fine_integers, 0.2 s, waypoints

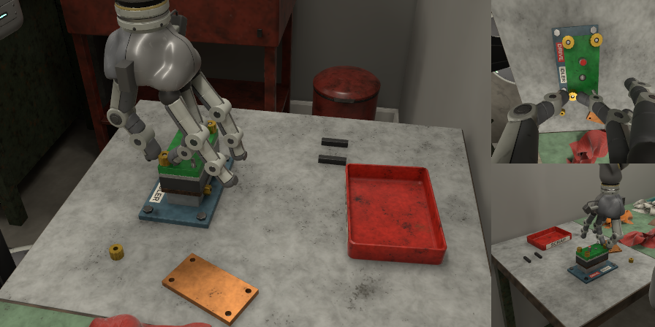R 488 -24 106, 1 0 -100, 100 -2 1, 11, tips 0 -19 175, 30 95 176, 0 15 177, -30 103 173. Base. Camera 780 -533 512, -26 75 -60, 95 31 -3
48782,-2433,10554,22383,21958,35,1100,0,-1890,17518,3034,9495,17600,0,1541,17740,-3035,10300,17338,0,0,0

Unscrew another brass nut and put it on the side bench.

48748,-2342,10527,16438,26773,-50,0,0,-946,17168,3034,9472,17607,0,-123,17047,-3034,10791,17000,13,0,5
